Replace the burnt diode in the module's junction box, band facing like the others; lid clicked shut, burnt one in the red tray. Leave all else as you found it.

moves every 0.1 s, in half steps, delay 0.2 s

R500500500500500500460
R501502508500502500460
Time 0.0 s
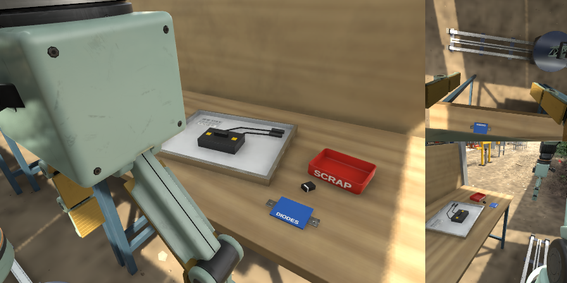C531 R474565293500600500420500560176e395399325

R503502522500506500460
R508504546500512500500
R513506567500518500460
R516510589500524500460
R518510603500528500460
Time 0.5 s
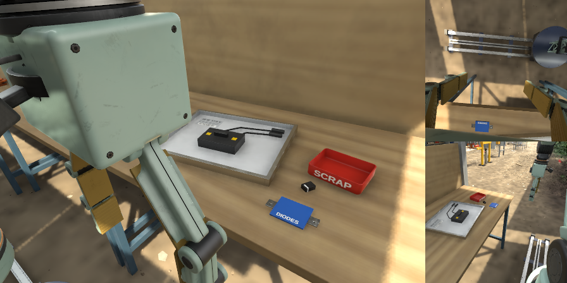C531 R476566301500600500426500567136e396399330

R519510609500530500460
R519510612503530500460
R519512612503530500460
R521512610504530498460
R521512613504532498460
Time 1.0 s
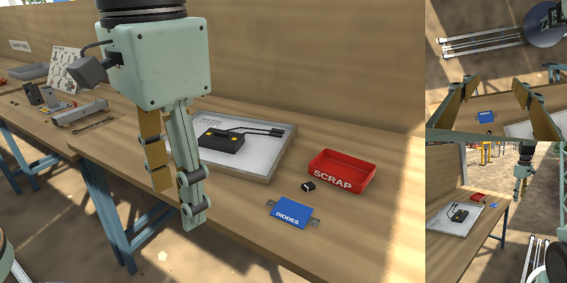C531 R480569330500600498447501585074e400399345

R519510612506532499500
R521512613504530501500
R522512611503530500500
R519512612504530498500
R519510612504530498500
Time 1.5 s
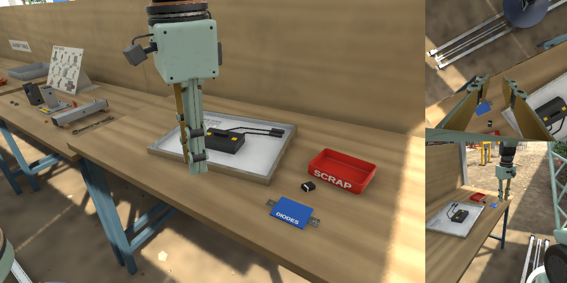C531 R486573360499600498474502596035e405402361

R521512610506530499500
R521514613506532499500
R519512612504532498500
R521510613504530498500
R521512613503530500500
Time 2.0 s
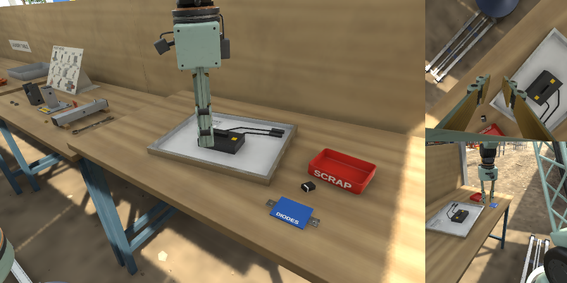C531 R490575390500600498503502600035e410406377

R522512611503530500500
R521512613504530498500
R521512610504530498500
R520514607504532498500
R519520602504532498500
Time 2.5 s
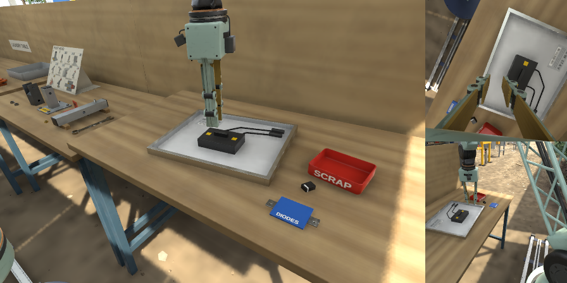C531 R495578420500600498531502595035e414413394

R514526578504524498500
R508532543
R505526516
hold
hold
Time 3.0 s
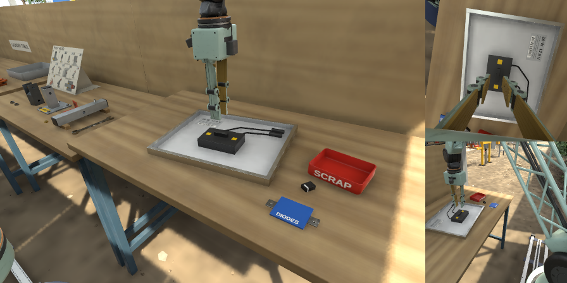C531 R498585437500600498547502588035e419421404

R500498497503500500500
hold
hold
R500502500
R503516502500502500500
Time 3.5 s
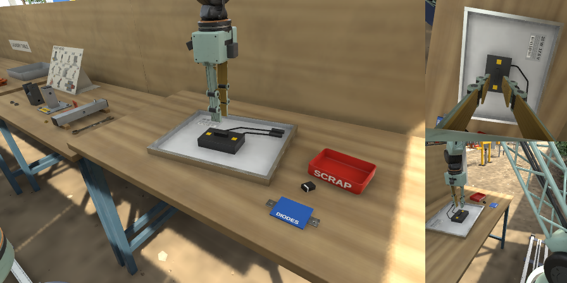C531 R498585437500600500547500588034e419420404

R504532505
R502542504500502500500
R500544500
R500544500
R500544500
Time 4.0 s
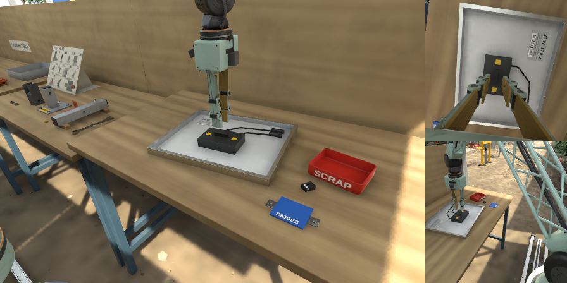C531 R499593437500600500548500588035e423425405

R500538500
R500530500
R500516500
hold
hold
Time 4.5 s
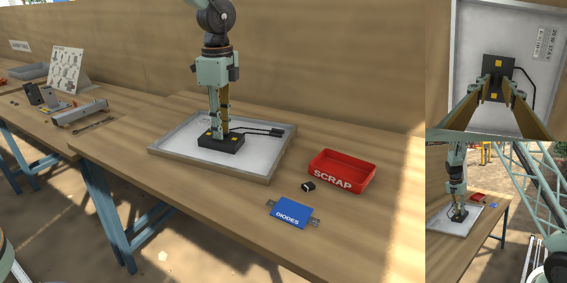C531 R499602437500600500548500588035e426430407

R500500500500500500466
hold
hold
hold
hold
hold
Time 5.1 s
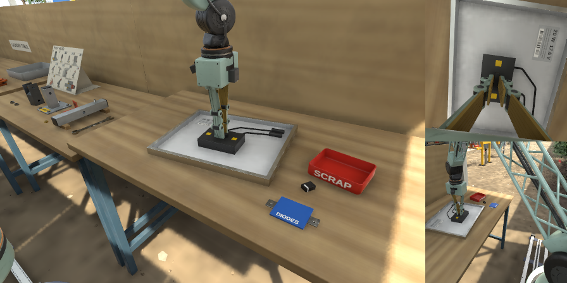C531 R499602437500600500548500588011e426430407

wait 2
R500492500
R500484500
R500476500
R500468500
R500474500
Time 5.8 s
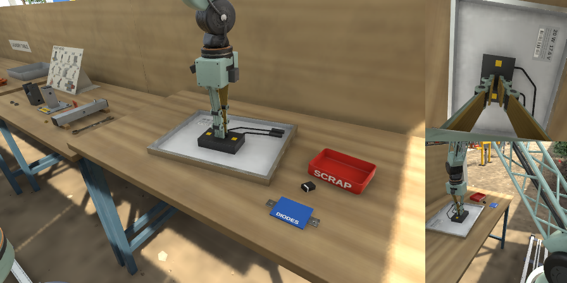C531 R499601437500600500548500588011e425428407

R500474500
R500484500
hold
hold
hold
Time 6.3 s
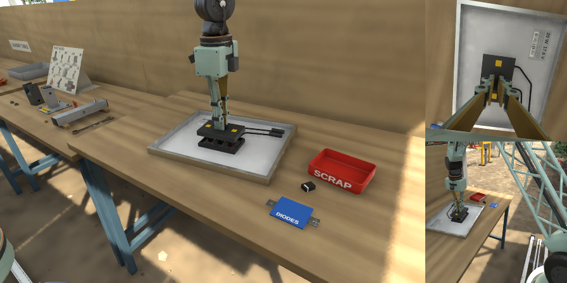C531 R499595437500600500548500588011e423425406

R494500518
R487500540
R478500566
R472500584
R467500598
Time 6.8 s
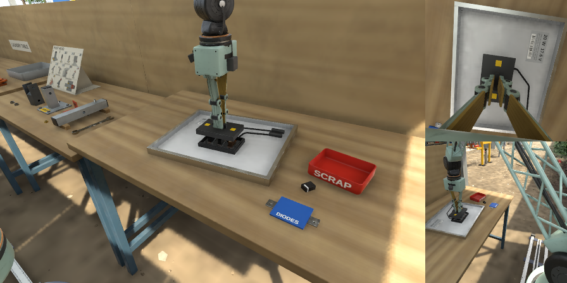C531 R497595443500600500548500588011e422426410

R467500602
R468506601
R471516593
R480536565
R490552530
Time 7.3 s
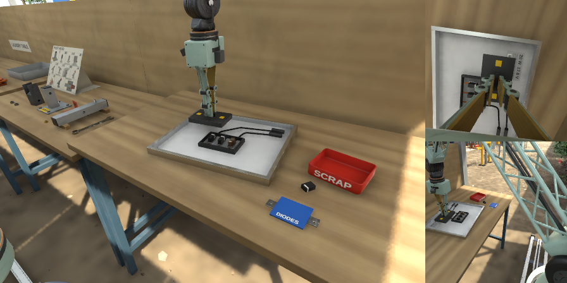C531 R488596469500600498548502588011e416429426

R498550506
R500532500
R500512497
R501506498501500498523
hold
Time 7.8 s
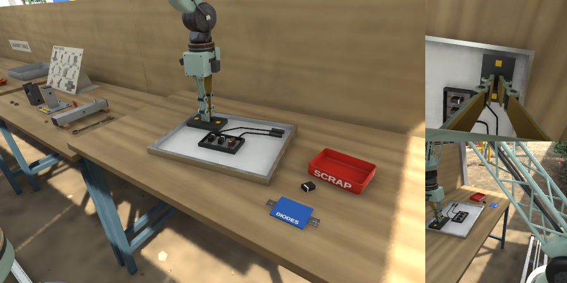C531 R486606475500600500548500588011e419435430

hold
hold
R498502499
hold
hold
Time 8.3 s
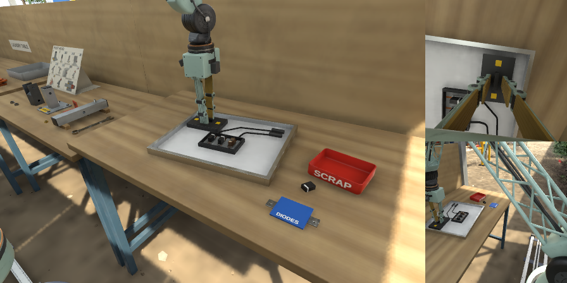C531 R486606475500600500548500588033e419435430

hold
R501482498
R506460489500500500506
R519454462
R534466433
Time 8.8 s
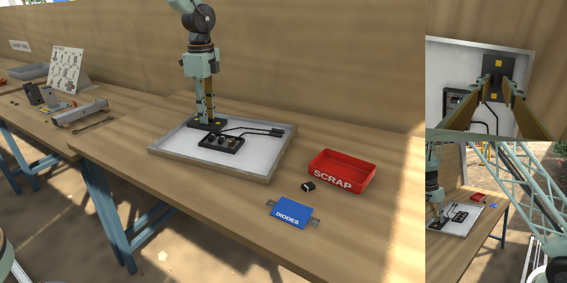C531 R486603475500600500548500588034e418432429

R543484412
R547494403
R548500401
R548500401
R545502406
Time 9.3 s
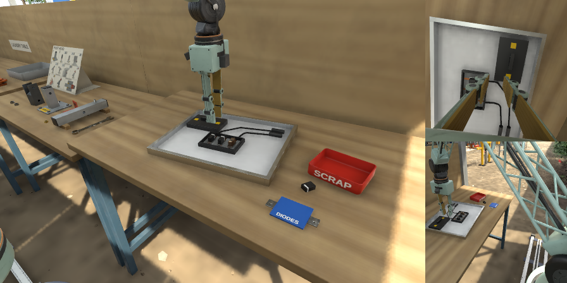C531 R496597455500600501548499588040e423429414

R540506415
R530514440
R518520466
R507516488
hold
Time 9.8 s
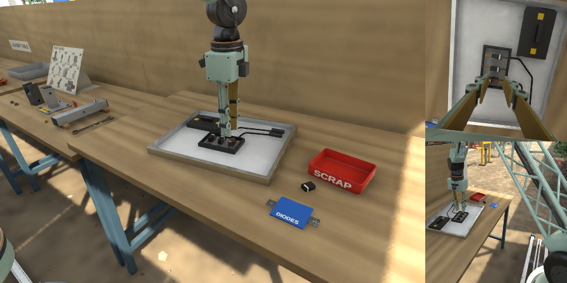C531 R507599434500600501548499588040e430431403

hold
hold
hold
R500500500
R500502500
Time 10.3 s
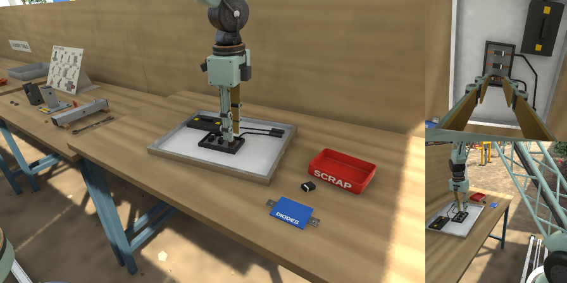C531 R507600433500600500548500588040e430431403

R500514500
R500528500
R500536500
R500530500
R500516500
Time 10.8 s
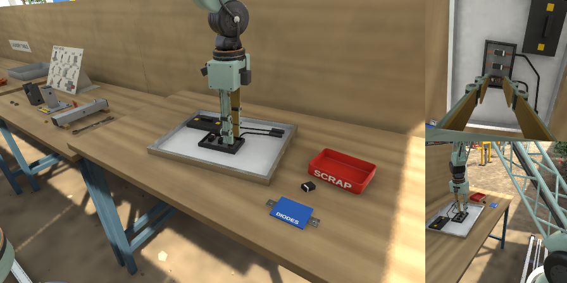C531 R507605433500600500548500588040e432434404

hold
hold
R500500500500500500460
hold
hold
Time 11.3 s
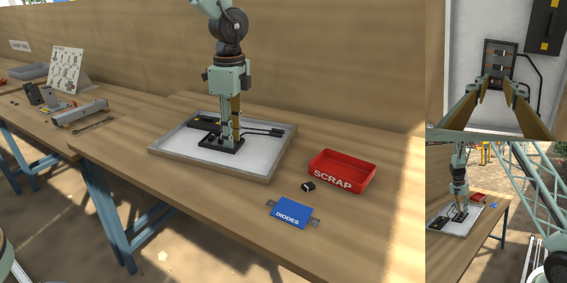C531 R507607433500600500548500588039e433435405

hold
hold
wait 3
R500492500
R500482500
R500468500
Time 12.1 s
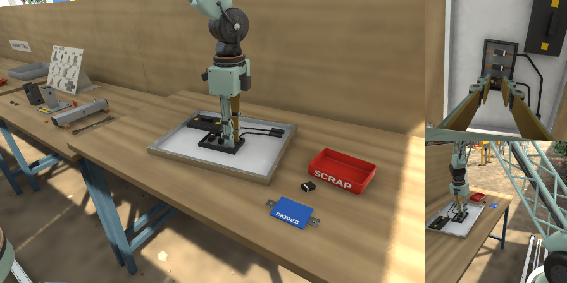C531 R507607433500600500548500588029e433435405

R500464500
R500464500
R500464500
R500478500
hold
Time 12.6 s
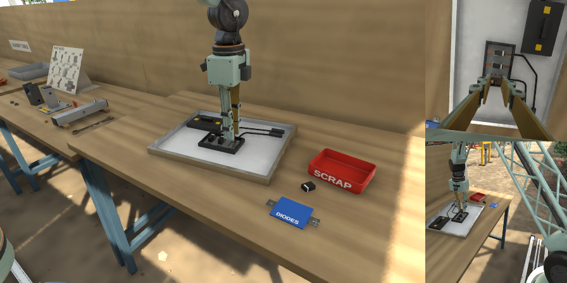C531 R507598433500600500548500588029e429430403

hold
hold
R514500491
R533500479
R555500466
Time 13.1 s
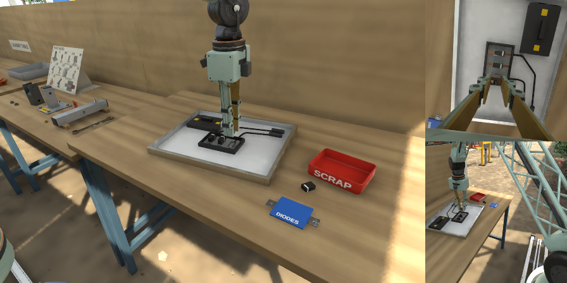C531 R508597432500600500548500588029e429430403

R572502456
R587500447
R595502443
R597500440
R596502442
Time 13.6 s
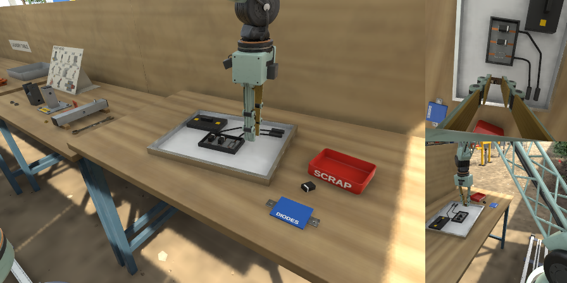C531 R528597421498600500548501588029e440440395

R595500443
R596502442
R597502440
R597502440
R596502442
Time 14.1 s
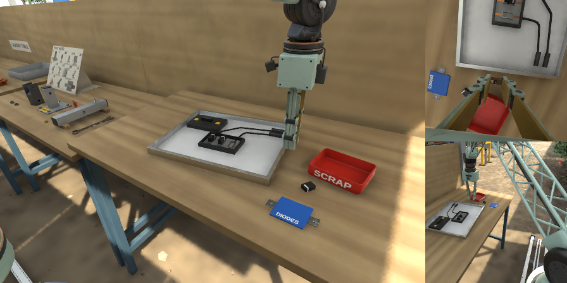C531 R553597405498600500548501588029e453457386

R593502445
R583502452
R566504462
R546502475
R526502485
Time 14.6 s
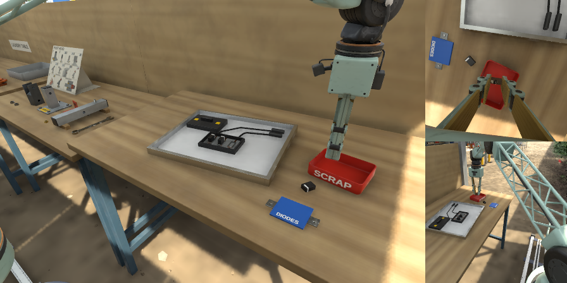C531 R576597392498600501548500588029e465480378

R512500494
hold
hold
hold
R500520500
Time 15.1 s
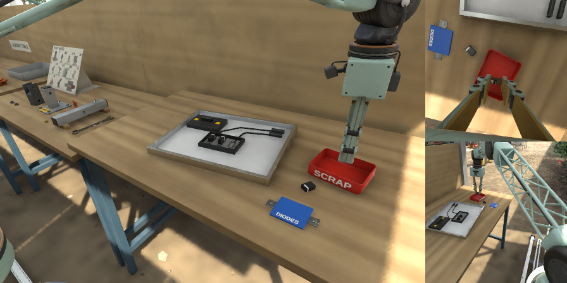C531 R579597390500600500548500588029e466483377

R500540500
R500550500
R500542500
R502530501
R500524500
